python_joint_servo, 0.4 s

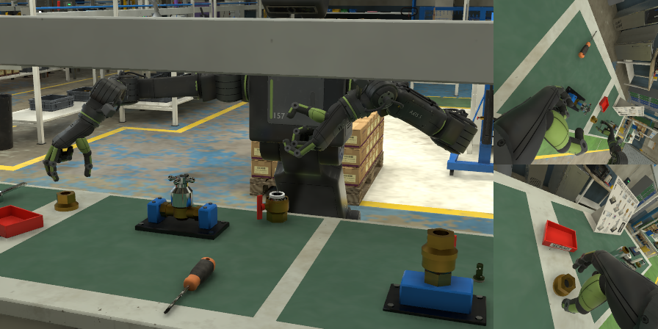R joints 78 72 -73 97 -127 83 -109, 513 -482 972, 0 1 -100, 68 -73 -1, 64, tips 15 7 125, 24 87 126, 6 86 125, -10 40 66, -22 39 59. L joints 70 46 -50 95 104 -63 115, 544 83 1130, 0 -100 0, -50 0 86, 30, tips 16 -16 107, 16 -78 107, 6 -44 74, -10 -40 65, -21 -39 60. Torso joints 399. Base. Camera 1931 449 1410, -92 -30 -24, -31 95 0
right.servo_j([1.368, 1.260, -1.277, 1.684, -2.222, 1.456, -1.907])
right.gripper.move(0.064)
right.move_thumb(0.015, 0.007, 0.125)
right.move_index(0.024, 0.087, 0.126)
right.move_middle(0.006, 0.086, 0.125)
right.move_ring(-0.010, 0.040, 0.066)
right.move_little(-0.022, 0.039, 0.059)
left.servo_j([1.221, 0.806, -0.870, 1.656, 1.815, -1.099, 2.013])
left.gripper.move(0.030)
left.move_thumb(0.016, -0.016, 0.107)
left.move_index(0.016, -0.078, 0.107)
left.move_middle(0.006, -0.044, 0.074)
left.move_ring(-0.010, -0.040, 0.065)
left.move_little(-0.021, -0.039, 0.060)
torso.move(0.399)
base.move(0.000, 0.000, 0.000)

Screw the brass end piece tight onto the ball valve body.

right.servo_j([1.328, 1.244, -1.295, 1.616, -2.270, 1.438, -1.833])
right.move_middle(0.007, 0.086, 0.125)
right.move_ring(-0.010, 0.040, 0.065)
right.move_little(-0.021, 0.039, 0.059)
left.servo_j([1.220, 0.806, -0.870, 1.657, 1.815, -1.099, 2.013])
left.move_thumb(0.015, -0.015, 0.106)
left.move_index(0.017, -0.078, 0.107)
